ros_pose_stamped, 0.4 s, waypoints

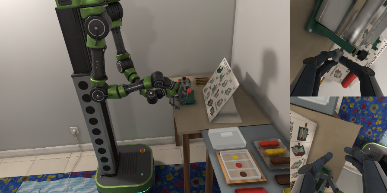R 479 -186 926, 27 -2 -96, -88 -40 -24, 28, tips 0 -23 146, 12 22 147, -12 22 147. L 532 -25 893, 90 7 -44, 36 45 81, 4, tips 0 9 142, 12 -15 146, -12 -8 146. Base. Camera 360 -1310 1659, -7 86 -50, 99 1 -12
right_pose: {position: {x: 0.4792, y: -0.1860, z: 0.9263}, orientation: {x: -0.829, y: 0.542, z: -0.120, w: 0.067}}
right_gripper: {position: 0.0284}
right_thumb: {thumb_x: 0.0000, thumb_y: -0.0235, thumb_z: 0.1458}
right_index: {index_x: 0.0115, index_y: 0.0218, index_z: 0.1468}
right_middle: {middle_x: -0.0115, middle_y: 0.0223, middle_z: 0.1469}
left_pose: {position: {x: 0.5318, y: -0.0249, z: 0.8930}, orientation: {x: 0.428, y: 0.732, z: 0.302, w: 0.435}}
left_gripper: {position: 0.0036}
left_thumb: {thumb_x: 0.0000, thumb_y: 0.0094, thumb_z: 0.1417}
left_index: {index_x: 0.0115, index_y: -0.0150, index_z: 0.1462}
left_middle: {middle_x: -0.0115, middle_y: -0.0075, middle_z: 0.1464}
base: {forward: 0.0000, left: 0.0000, turn_left: 0.000}

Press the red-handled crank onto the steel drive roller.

right_pose: {position: {x: 0.4795, y: -0.1871, z: 0.9259}, orientation: {x: -0.829, y: 0.543, z: -0.119, w: 0.068}}
right_gripper: {position: 0.0287}
right_thumb: {thumb_x: 0.0000, thumb_y: -0.0233, thumb_z: 0.1458}
right_index: {index_x: 0.0115, index_y: 0.0219, index_z: 0.1468}
right_middle: {middle_x: -0.0115, middle_y: 0.0224, middle_z: 0.1468}
left_pose: {position: {x: 0.5322, y: -0.0313, z: 0.8910}, orientation: {x: 0.430, y: 0.732, z: 0.306, w: 0.432}}
left_gripper: {position: 0.0000}
left_thumb: {thumb_x: 0.0000, thumb_y: -0.0191, thumb_z: 0.1226}
left_index: {index_x: 0.0115, index_y: 0.0161, index_z: 0.1297}
left_middle: {middle_x: -0.0115, middle_y: 0.0211, middle_z: 0.1284}
base: {forward: -0.0004, left: -0.0005, turn_left: 0.000}
